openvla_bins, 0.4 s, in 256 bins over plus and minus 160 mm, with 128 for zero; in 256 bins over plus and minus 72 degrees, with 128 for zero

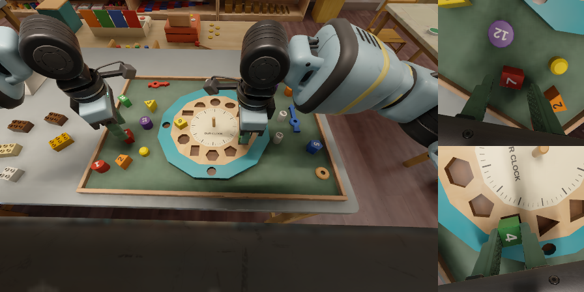R 66 -32 430, -1 49 87, 3 -87 49, 25. L -258 -48 441, 0 50 87, 40 79 -46, 45. Base. Head 1 60. Camera 421, 0 -50 -87

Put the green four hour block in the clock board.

128 132 137 128 128 128 42 128 134 139 128 128 128 104 128 128 128 128 128
